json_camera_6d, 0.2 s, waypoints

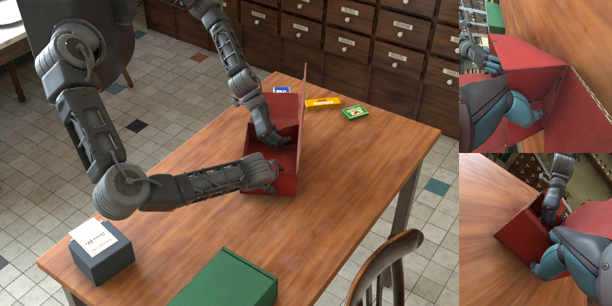R 124 105 1541, 33 68 65, 12 -71 69, 4, tips 15 44 120, 21 62 124, 5 63 125, -13 64 121. L 168 -35 1717, 77 49 40, 16 -76 63, 0, tips 19 -41 122, 21 -55 125, 4 -49 123, -11 -48 120. Base. Camera 1914, -5 -76 -65
{"right": {"position": [0.124, 0.105, 1.541], "rotation": [-0.937, 0.147, 0.318, 0.122, -0.714, 0.689], "gripper": 0.004, "thumb": [0.015, 0.044, 0.120], "index": [0.021, 0.062, 0.124], "middle": [0.005, 0.063, 0.125], "ring": [-0.013, 0.064, 0.121]}, "left": {"position": [0.168, -0.035, 1.717], "rotation": [-0.614, 0.420, 0.668, 0.163, -0.761, 0.628], "gripper": 0.000, "thumb": [0.019, -0.041, 0.122], "index": [0.021, -0.055, 0.125], "middle": [0.004, -0.049, 0.123], "ring": [-0.011, -0.048, 0.120]}, "base": [0.000, 0.000, 0.000]}

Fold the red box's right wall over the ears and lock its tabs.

{"right": {"position": [0.124, 0.107, 1.540], "rotation": [-0.899, 0.219, 0.379, 0.122, -0.706, 0.698], "gripper": 0.001, "thumb": [0.018, 0.059, 0.113], "index": [0.020, 0.047, 0.118], "middle": [0.005, 0.054, 0.121], "ring": [-0.012, 0.059, 0.119]}, "left": {"position": [0.172, -0.030, 1.725], "rotation": [-0.596, 0.425, 0.681, 0.162, -0.767, 0.620], "gripper": 0.000, "thumb": [0.020, -0.065, 0.110], "index": [0.020, -0.036, 0.117], "middle": [0.004, -0.043, 0.121], "ring": [-0.011, -0.048, 0.120]}, "base": [0.000, 0.000, 0.000]}
